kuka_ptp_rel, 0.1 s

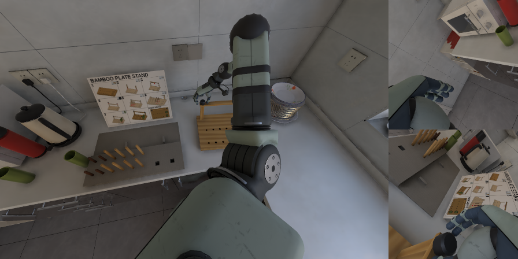R joints 136 37 -48 89 -59 -28 -66, 418 -473 986, 0 -1 -100, 73 68 0, 42, tips 12 12 104, 20 66 106, 5 66 105, -9 34 55. L joints 157 -8 -58 121 -31 -10 6, 411 455 1155, 0 0 -100, -82 -58 -1, 81, tips 13 10 103, 18 -89 104, 3 -89 105, -11 -90 102. Torso joints 781. Base. Head -48 56. Camera 101 -54 1502, 37 -41 -83, -74 -67 0

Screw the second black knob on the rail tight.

R: PTP_REL {A1 -1.53, A2 1.15, A3 1.71, A4 -3.59, A5 -2.07, A6 -4.19, A7 -1.60}
R: GRIP(34.0)
R: SET_thumb({thumb_x 0.0, thumb_y 3.0, thumb_z 0.0})
R: SET_index({index_x 0.0, index_y -3.0, index_z 0.0})
R: SET_middle({middle_x 0.0, middle_y -4.9, middle_z 0.0})
L: PTP_REL {A1 0.02, A2 0.05, A3 -0.04, A4 0.01, A5 -0.01, A6 0.01, A7 -0.06}
